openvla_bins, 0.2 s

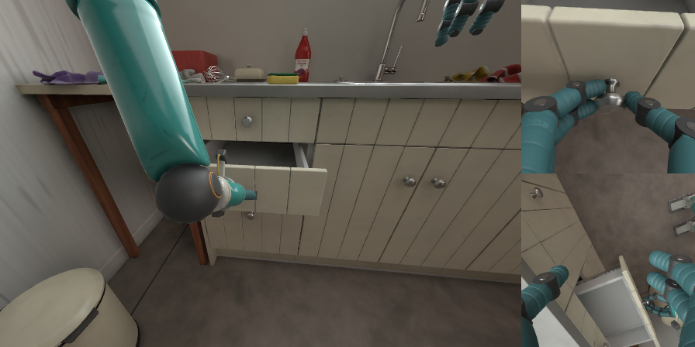R 310 -231 277, 1 88 47, -45 42 -79, 79, tips 0 -48 146, 12 48 147, -12 47 147. L -66 52 442, 9 12 99, 99 6 -9, 21, tips 0 24 144, 12 -10 146, -12 -18 146. Base. Head 6 29. Camera 926, 0 -88 -48

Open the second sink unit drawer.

128 128 128 128 128 128 158 128 128 128 128 128 128 128 128 128 128 130 124 128 128 128 14 128 128 128 128 128 128 128 128 128 128 128 128 128 128
